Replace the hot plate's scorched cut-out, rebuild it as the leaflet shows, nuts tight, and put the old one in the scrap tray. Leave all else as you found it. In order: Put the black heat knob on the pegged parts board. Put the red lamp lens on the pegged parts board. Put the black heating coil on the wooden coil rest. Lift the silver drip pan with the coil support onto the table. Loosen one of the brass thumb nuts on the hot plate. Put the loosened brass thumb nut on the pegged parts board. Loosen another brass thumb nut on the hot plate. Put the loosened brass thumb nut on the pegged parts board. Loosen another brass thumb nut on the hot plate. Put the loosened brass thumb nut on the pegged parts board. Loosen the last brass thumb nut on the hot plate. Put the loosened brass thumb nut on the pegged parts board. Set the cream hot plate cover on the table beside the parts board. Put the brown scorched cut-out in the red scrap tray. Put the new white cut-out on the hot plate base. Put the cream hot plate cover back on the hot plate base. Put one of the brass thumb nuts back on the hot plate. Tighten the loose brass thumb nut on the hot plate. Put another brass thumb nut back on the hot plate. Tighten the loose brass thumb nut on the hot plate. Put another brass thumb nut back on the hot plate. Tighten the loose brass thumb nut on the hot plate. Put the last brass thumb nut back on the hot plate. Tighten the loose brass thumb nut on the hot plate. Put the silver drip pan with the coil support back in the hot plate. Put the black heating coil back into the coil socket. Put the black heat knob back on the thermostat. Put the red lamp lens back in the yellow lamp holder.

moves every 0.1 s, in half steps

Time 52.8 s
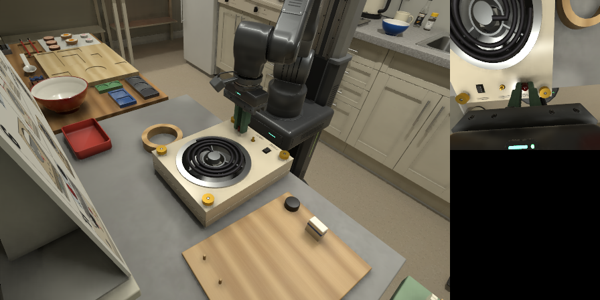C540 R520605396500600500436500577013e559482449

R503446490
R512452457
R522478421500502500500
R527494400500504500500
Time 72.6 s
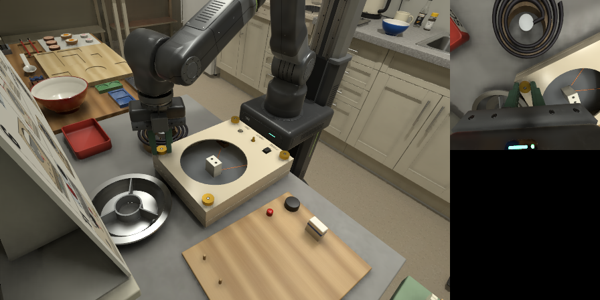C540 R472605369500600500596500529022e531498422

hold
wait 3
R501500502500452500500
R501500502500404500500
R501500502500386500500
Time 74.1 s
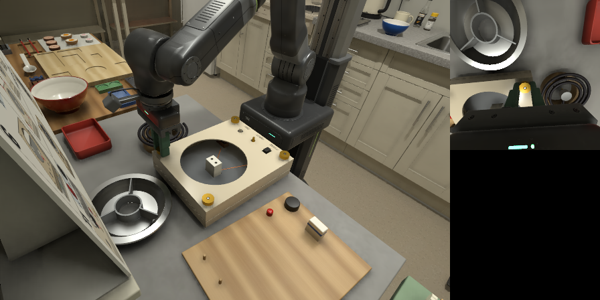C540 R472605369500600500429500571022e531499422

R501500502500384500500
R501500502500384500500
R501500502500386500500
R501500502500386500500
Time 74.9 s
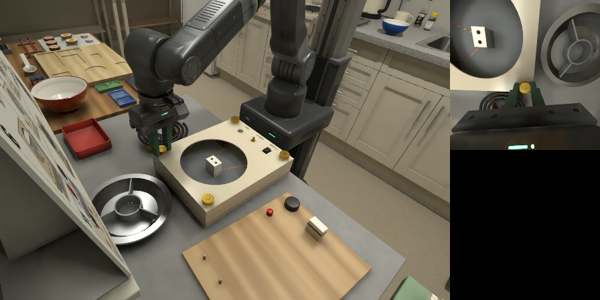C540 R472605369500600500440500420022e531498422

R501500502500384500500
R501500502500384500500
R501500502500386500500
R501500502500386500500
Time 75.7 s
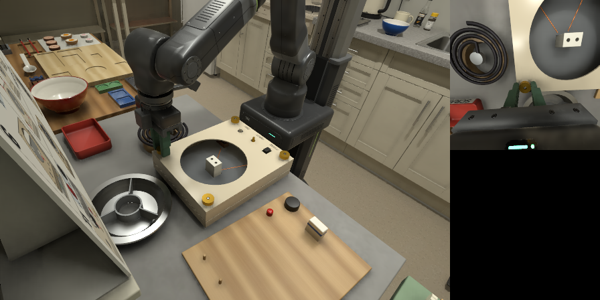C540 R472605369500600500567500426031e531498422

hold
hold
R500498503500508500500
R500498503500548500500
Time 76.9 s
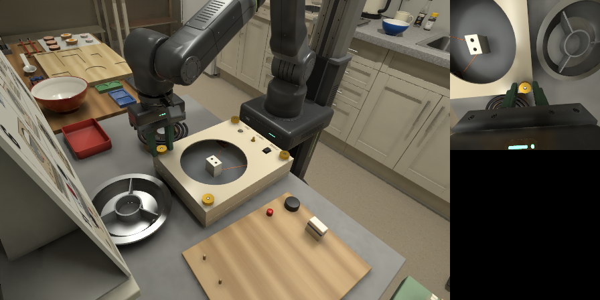C540 R472605369500600500416500446031e531499422

R501498502500614500500
R501498502500614500500
R501498502500616500500
R501498502500616500500
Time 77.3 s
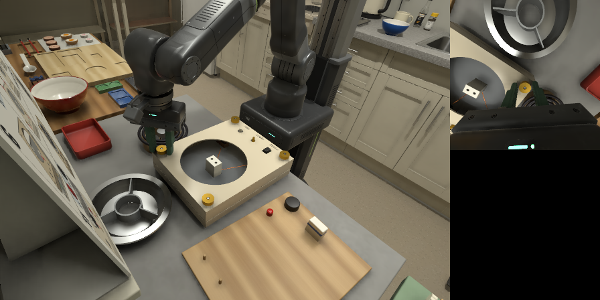C540 R472605369500600500404500529031e531498422

R501498502500614500500
R501500502500614500500
R501500502500614500500
R501498502500614500500
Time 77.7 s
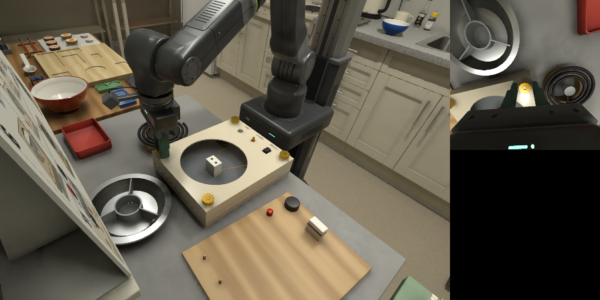C540 R472605369500600500458500591031e531498422

R501498502500616500500
R501498502500616500500
R501498502500614500500
R501498502498614501500
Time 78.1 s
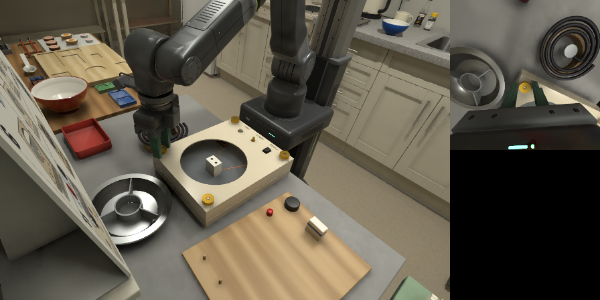C540 R472605369500600500542500591031e531499422

R501498502498608501469
R501498502500568500500
R500498503500524500500
hold
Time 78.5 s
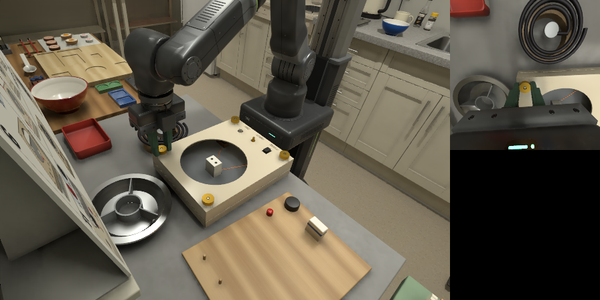C540 R472605369500600500574500567022e531498422

hold
hold
R501500502
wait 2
R501500502500452500500
R501500502500404500500
R500500503500386500500
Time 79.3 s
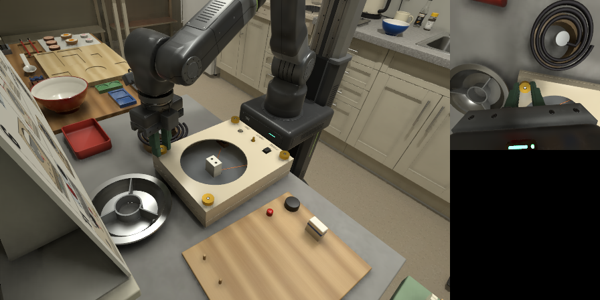C540 R472605369500600500547500588022e531498422

R500500503500386500500
R500500503500386500500
R501500502500386500500
R501500502500386500500
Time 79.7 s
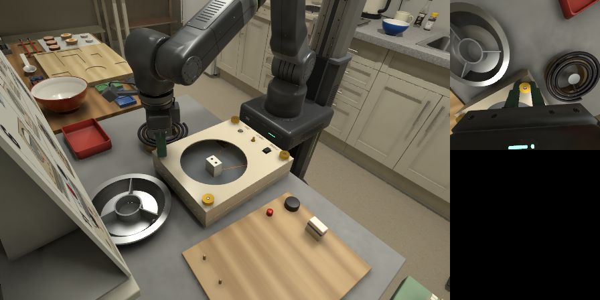C540 R472605369500600500465500594022e531498422

R501500502500384500500
R501500502500384500500
R501500502500386500500
R501500502500386500500
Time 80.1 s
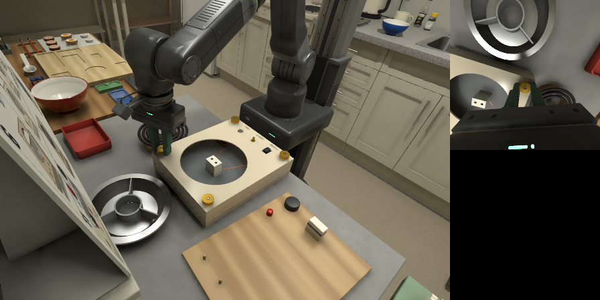C540 R472605369500600500406500535022e531498422

R501500502500384500500
R501500502500384500500
R501500502500386500500
R501500502500386500500
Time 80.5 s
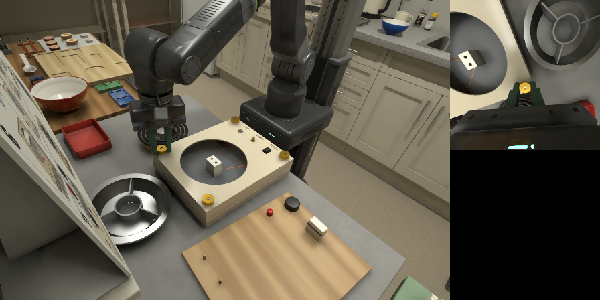C540 R472605369500600500412500452022e531498422

R501500502500384500500
R501500502500384500500
R501500502500386500500
R501500502500386500500
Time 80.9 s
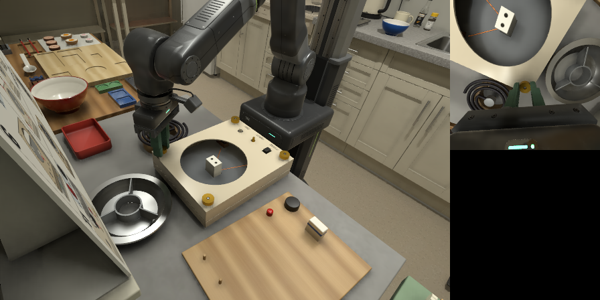C540 R472605369500600500479500402022e531498422

R501500502500384500500
R501500502500384500500
R501500502500394500515
R501500502500434500509
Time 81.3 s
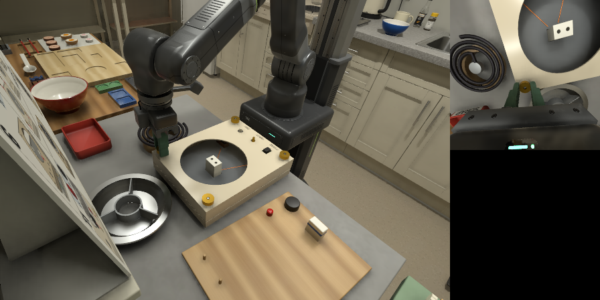C540 R472605369500600500558500419022e531499422

R501500502500476500500
R501500502498496501500
hold
R501498502500500500500
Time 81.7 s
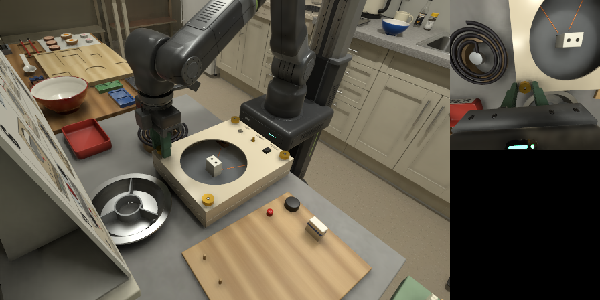C540 R472605369500600500567500426031e531498422

R501498502500508500500
R501498502500548500500
R501498502500590500500
R500498503500610500500
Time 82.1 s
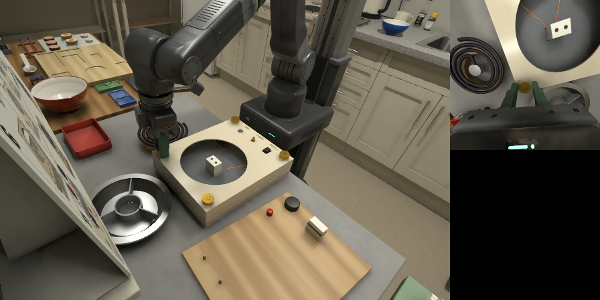C540 R472605369500600500538500408031e531498422

R500498503500614500500
R501498502500616500500
R501498502500616500500
R501500502500614500500
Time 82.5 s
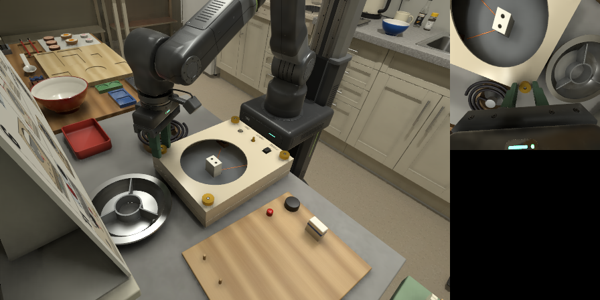C540 R472605369500600500455500411031e531498422

R501498502500614500500
R501498502500616500500
R501498502500616500500
R501498502500614500500
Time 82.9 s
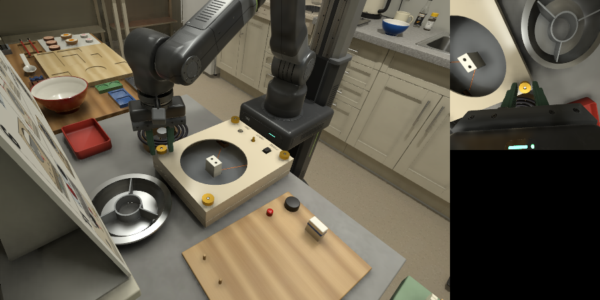C540 R472605369500600500403500476031e531498422

R501498502500614500500
R501498502500614500500
R501500502500616500500
R501500502500616500500
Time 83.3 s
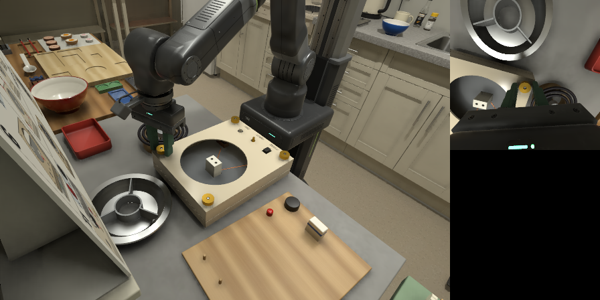C540 R472605369500600500418500557031e531498422

R501498502500614500500
R501498502500614500500
R501498502498614501500
R501498502498616501500
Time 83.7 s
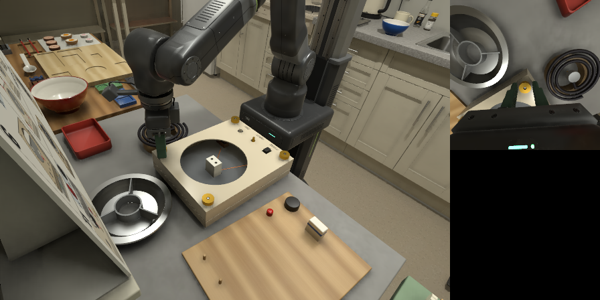C540 R472605369500600500489500599031e531498422

R501498502500616500500
R501498502500614500500
R501498502500606500469
R501498502500568500500
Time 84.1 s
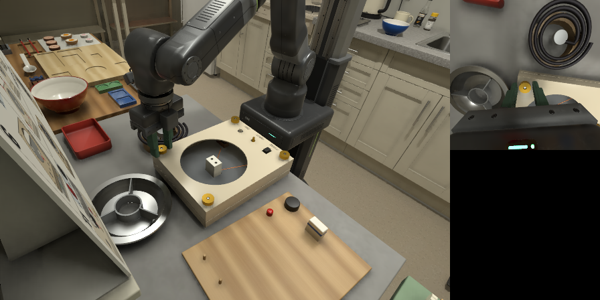C540 R472605369500600500567500575031e531498422

hold
hold
R501498502498500501500
hold
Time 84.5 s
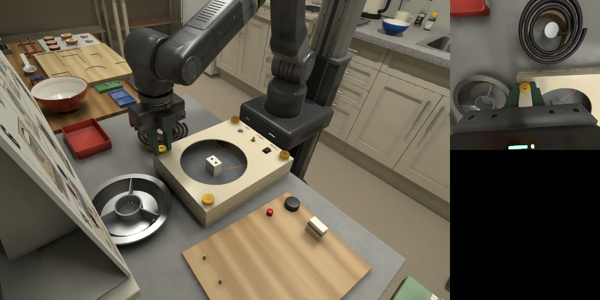C540 R472605369500600500574500567022e531498422

hold
hold
R501498502500452500500
R501498502500404500500
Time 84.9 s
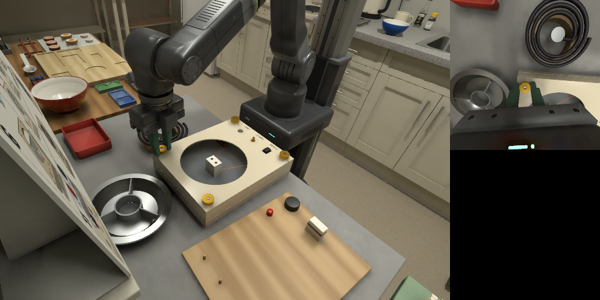C540 R472605369500600500556500583022e531498422

R501498502500386500500
R501498502500386500500
R501500502500386500500
R501500502500386500500
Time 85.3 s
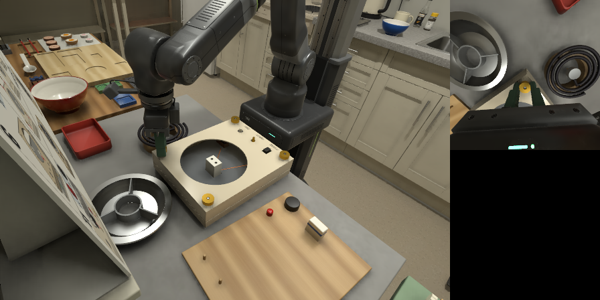C540 R472605369500600500475500597022e531498422

R501500502500386500500
R501500502500384500500
R501500502500384500500
R501500502500386500500
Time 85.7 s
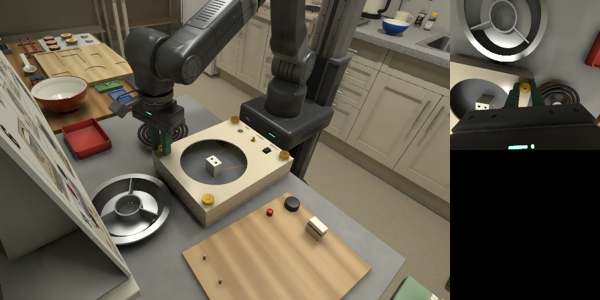C540 R472605369500600500410500545022e531498422

R501500502500386500500
R501500502500384500500
R501500502500384500500
R501500502500386500500
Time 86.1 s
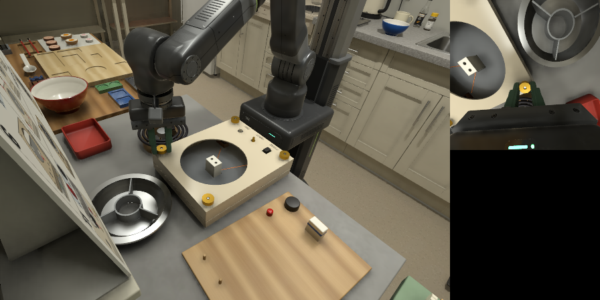C540 R472605369500600500408500461022e531498422

R501500502500386500500
R501500502500384500500
R501500502500384500500
R501500502500386500500
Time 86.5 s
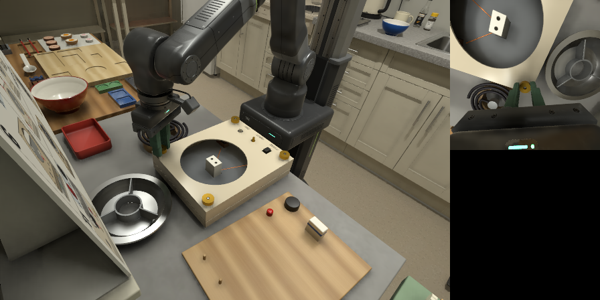C540 R472605369500600500469500405022e531498422

R501500502500386500500
R501500502500384500500
R501500502498384501500
R501500502498392501514
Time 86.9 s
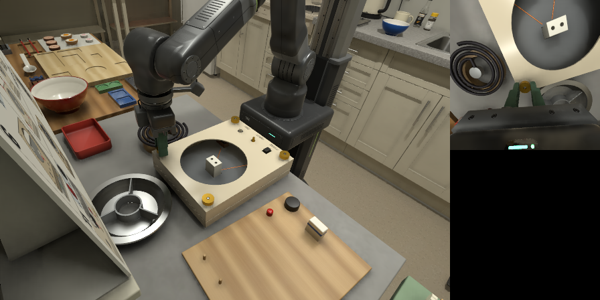C540 R472605369500600500551500414022e531498422

R501500502500432500509
R501500502500476500500
hold
hold
hold
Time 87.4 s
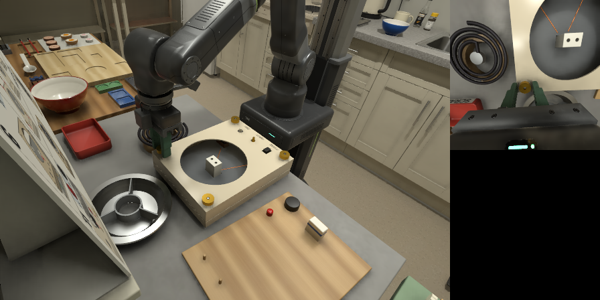C540 R472605369500600500567500426031e531498422

R501498502500508500500
R501498502500548500500
R501498502500590500500
R500498503500610500500
